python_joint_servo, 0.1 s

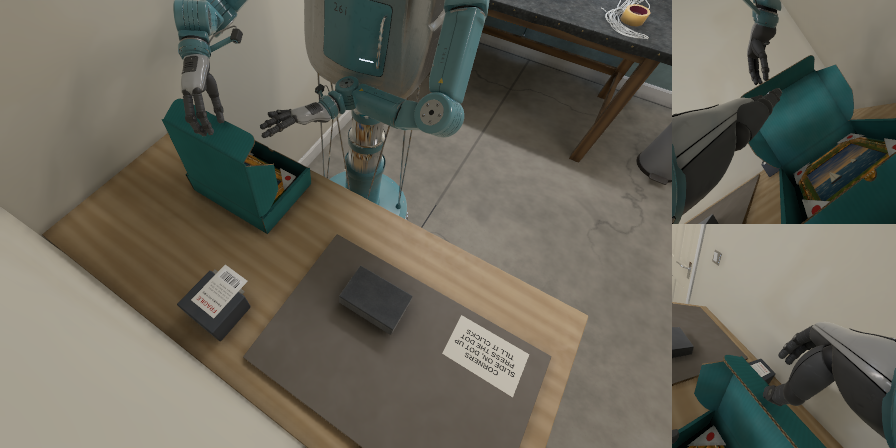R joints 52 28 -38 100 46 -61 26, 575 -80 343, 22 38 -90, 86 35 36, 50, tips 15 14 124, 21 79 125, 4 79 125. L joints 49 19 -106 109 -42 -80 109, 406 -44 165, 63 -32 -71, -72 11 -69, 28, tips 55 -104 74, 27 -144 97, 4 -150 106. Torso joints 466. Base. Camera 941 488 922, -43 -30 -85, -55 84 -1
right.servo_j([0.914, 0.483, -0.669, 1.739, 0.809, -1.070, 0.454])
right.gripper.move(0.050)
right.move_thumb(0.015, 0.014, 0.124)
right.move_index(0.021, 0.079, 0.125)
right.move_middle(0.004, 0.079, 0.125)
left.servo_j([0.861, 0.334, -1.848, 1.897, -0.732, -1.398, 1.906])
left.gripper.move(0.028)
left.move_thumb(0.055, -0.104, 0.074)
left.move_index(0.027, -0.144, 0.097)
left.move_middle(0.004, -0.150, 0.106)
torso.move(0.466)
base.move(0.000, 0.000, 0.000)

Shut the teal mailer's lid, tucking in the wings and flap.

right.servo_j([0.908, 0.497, -0.660, 1.738, 0.826, -1.060, 0.442])
left.servo_j([0.860, 0.318, -1.846, 1.883, -0.725, -1.399, 1.899])
left.move_middle(0.004, -0.153, 0.103)
base.move(-0.001, 0.021, 0.000)
